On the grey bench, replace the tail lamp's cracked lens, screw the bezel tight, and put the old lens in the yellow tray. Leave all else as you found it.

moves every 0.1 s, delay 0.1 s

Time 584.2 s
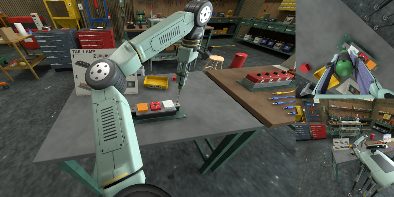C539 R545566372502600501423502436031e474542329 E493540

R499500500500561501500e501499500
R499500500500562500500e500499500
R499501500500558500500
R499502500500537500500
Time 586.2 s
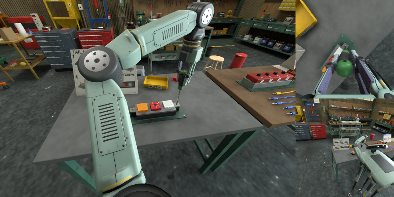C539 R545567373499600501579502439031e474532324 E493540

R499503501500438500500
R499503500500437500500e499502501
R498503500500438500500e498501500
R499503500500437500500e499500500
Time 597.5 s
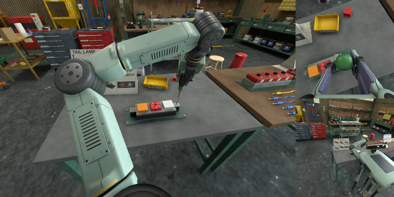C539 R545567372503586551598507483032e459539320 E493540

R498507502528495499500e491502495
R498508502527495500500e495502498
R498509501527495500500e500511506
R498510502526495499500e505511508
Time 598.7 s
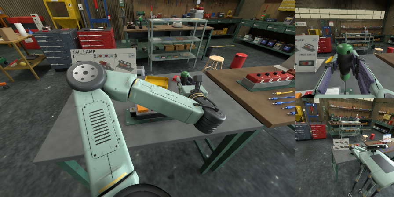C539 R545567371494505600600502506032e463541324 E493540

R499492500
R500494500
hold
hold
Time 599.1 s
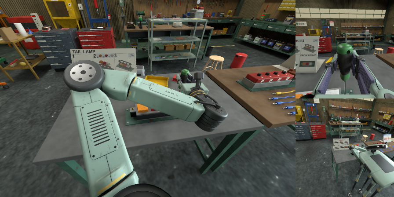C539 R545564371493505600600502506032e462541323 E493540

hold
R500496500
R498492500
R489488500498497497500
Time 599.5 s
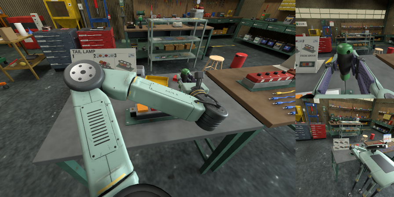C539 R545563371493505600600502506032e462540323 E493540

R478488500495493493500
R462492500492488488500
R447498500490483484500e472513488
R439504501488480481500e468506480
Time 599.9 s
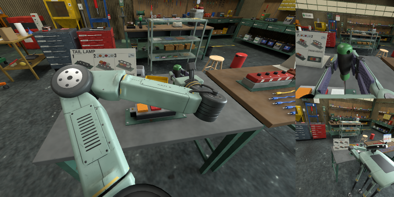C539 R533560371483515597598490519032e456542320 E493540

R436508501487479480500e467499472
R435511500487478479500e466501469
R435513500487478479500e467499465
R435516500486479479500e469502464
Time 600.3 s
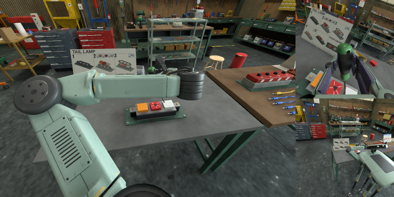C539 R507563372464540584581470550032e442544309 E493540

R437517500486480480500e471502463
R438519500487480480500e474506465
R438520500487479480500e478505466
R438522500487480481500e480512472
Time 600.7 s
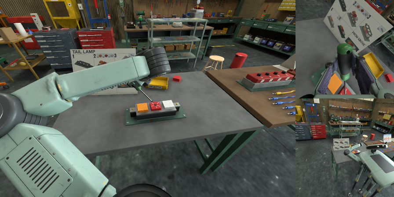C539 R481571372458567562552463576032e429546294 E493540

R438524500488480481500e484507472
R440528501488481481500e486509476
R442530501489481482500
R445534501489482482500e490519490
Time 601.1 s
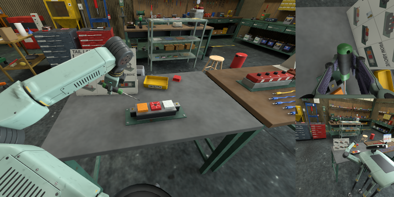C539 R455581372465587536518468593032e422549283 E493540

R446536501489483483500e493511490
R445536501489483483500
R447534500490483484500
R451534501491484485500
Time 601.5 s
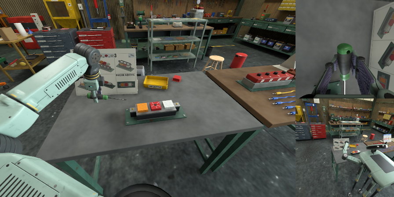C539 R432596373483598514487484598032e419556280 E493540

R458532501492486488500
R469530500493490491500
R480527501496494495500
R491522501499498498500
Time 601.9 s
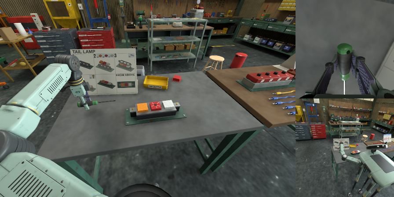C539 R416610373499600501468499595032e418564283 E493540

R498517500
R501511500500500500500
R501506500
hold
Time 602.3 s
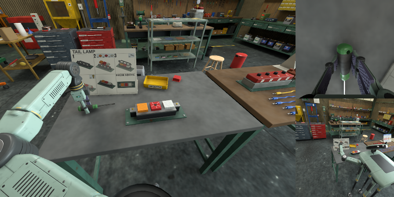C539 R415616373500600500467500594032e418568283 E493540

hold
hold
R500500500500500500518
hold
hold
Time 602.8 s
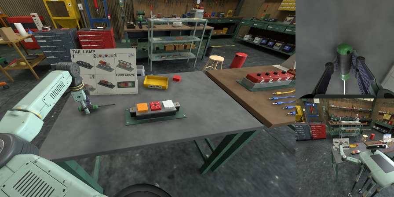C539 R415617373500600500467500594034e418569283 E493540

hold
hold
hold
hold
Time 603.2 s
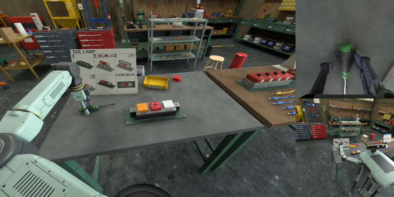C539 R415617373500600500467500594050e418569283 E493540

hold
hold
R500499500500500500540
R500495500500500500540
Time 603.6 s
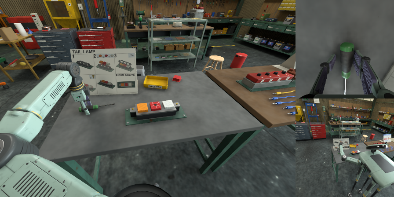C539 R415617373500600500467500594050e418569283 E493540

R500489500500500500540
R502481500501502501540
R506476500501505501540
R512477500503512503500
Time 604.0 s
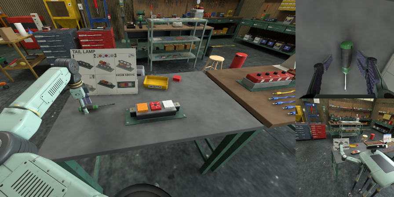C539 R416611373499600501469499595075e418567283 E493540

R519482500504519504500
R525487499505524505500
R528490499506527506500
R530492499506529507500
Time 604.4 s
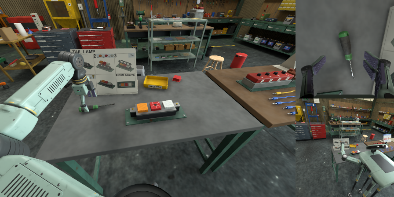C539 R424604373494599508497492600102e418563281 E493540

R529492499505528507500
R530492499504528507500e498502495
R530492499504529507500
R531493499503529507500
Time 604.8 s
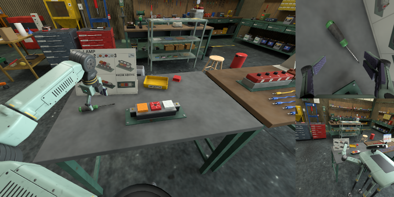C539 R437601372489598519539486591102e417562277 E493540

R531492499503529508500
R531493499502529508500
R531493498501529508500
R532493499500529508500
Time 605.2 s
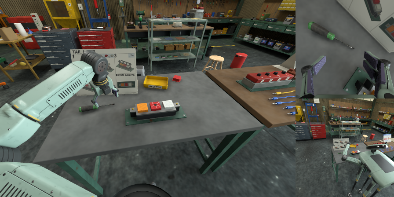C539 R450598372488595528574490566102e417561277 E493540

R532494499500529507500
R532495499499529507500
R532495498498529507500
R532494498497529507500
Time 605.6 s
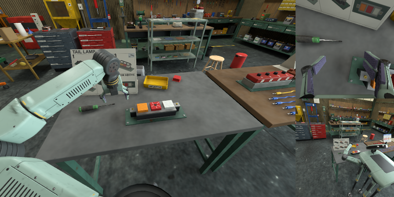C539 R463595371490594532595500530102e418559279 E493540

R532495498497529507500
R532496499496529507500
R532496499495529506500
R532496498494529505500
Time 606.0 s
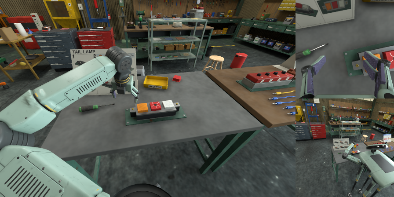C539 R476593370493595531599511488102e421557285 E493540

R531497498494529505500
R530498498494528505500e513500523
R531498498493529505500e514502525
R532498498492529504500e516500526
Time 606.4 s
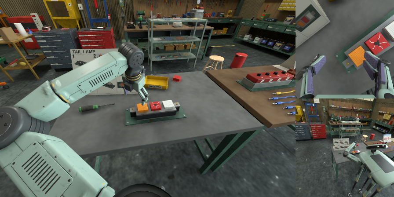C539 R489591369498597525584515448102e426555294 E493540

R531497498492528503500
R531498498492529503500
R530499498491529503500e521486520
R529499498491528503500e522483518
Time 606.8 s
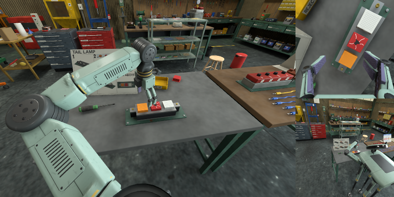C539 R502591368501599513553511416102e433555305 E493540

R528500497492526502500e522493520
R523507498493521501500
R517516499495516501500
R509523500497509500500
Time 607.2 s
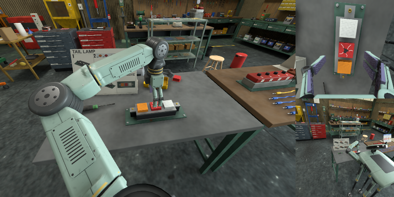C539 R513592367500600501522501402102e442552313 E493540

R504528499499504500500
R500527500
R500522500
R500514500
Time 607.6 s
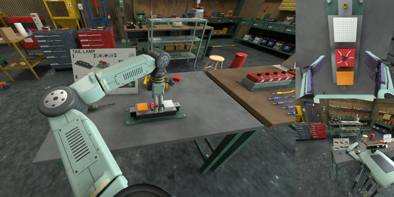C539 R515603367500600500516500401102e443557315 E493540

R500508500
R500504500
hold
hold
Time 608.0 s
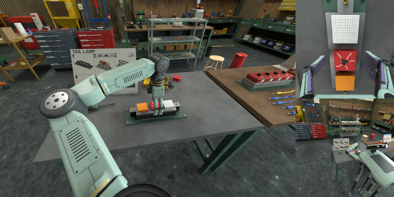C539 R515606367500600500516500401102e442559316 E493540

hold
R500500500500500500473
hold
hold
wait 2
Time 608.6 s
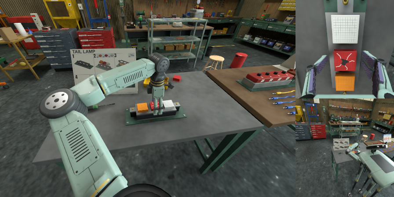C539 R515606367500600500516500401090e442559316 E493540

hold
hold
hold
hold
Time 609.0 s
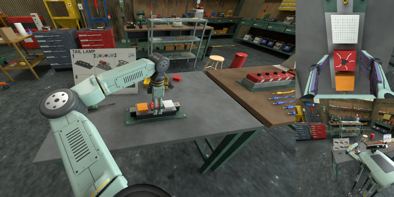C539 R515606367500600500516500401084e442559316 E493540

hold
R500495500
R500491500
R500492500
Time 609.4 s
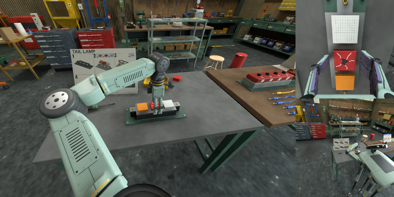C539 R515605367500600500516500401084e442559315 E493540

hold
R500498500
hold
hold
